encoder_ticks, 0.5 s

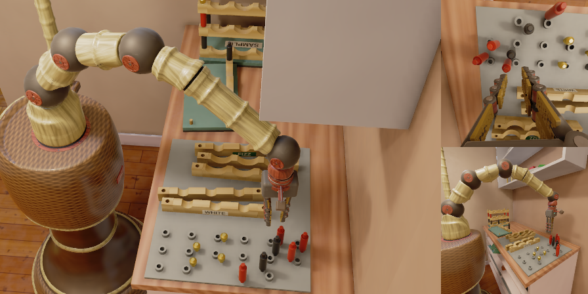R joints 14 37 23 61 1 59 -117, 740 -174 158, 0 1 -100, -98 -21 0, 27. Torso joints 234. Base. Camera 780 -1079 1484, -14 64 -76, 98 21 -1
2209,2469,2314,2739,2058,2717,719,27,234,0,0,2048

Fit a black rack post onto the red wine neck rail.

2230,2509,2301,2702,2049,2718,702,27,234,0,0,2048
